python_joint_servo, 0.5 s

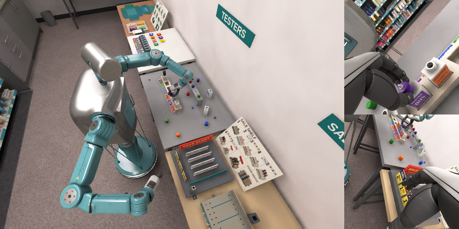R joints 124 116 -114 108 113 -81 -67, 280 -484 188, 0 0 -100, 50 86 0, 96, tips 15 -12 123, 21 106 124, 4 106 125. L joints 90 28 -106 63 117 -100 -141, 459 233 100, 0 0 -100, 100 9 0, 19, tips 16 -30 124, 24 -64 125, 7 -64 125. Torso joints 342. Base. Camera 380 -660 1114, 3 56 -83, 100 -9 -2
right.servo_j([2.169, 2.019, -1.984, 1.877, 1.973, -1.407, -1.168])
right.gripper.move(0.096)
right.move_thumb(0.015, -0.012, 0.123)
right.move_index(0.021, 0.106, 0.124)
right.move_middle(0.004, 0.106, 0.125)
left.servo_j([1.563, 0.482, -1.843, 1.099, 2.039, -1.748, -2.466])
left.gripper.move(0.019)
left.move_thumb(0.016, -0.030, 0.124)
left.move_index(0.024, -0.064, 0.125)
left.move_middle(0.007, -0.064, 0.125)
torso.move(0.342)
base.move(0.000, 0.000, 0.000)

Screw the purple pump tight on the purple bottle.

right.servo_j([2.170, 2.021, -1.979, 1.880, 1.973, -1.411, -1.165])
left.servo_j([1.577, 0.501, -1.866, 1.104, 2.095, -1.709, -2.403])
left.gripper.move(0.022)
left.move_thumb(0.016, -0.029, 0.124)
left.move_index(0.024, -0.065, 0.125)
left.move_middle(0.006, -0.066, 0.125)
torso.move(0.341)
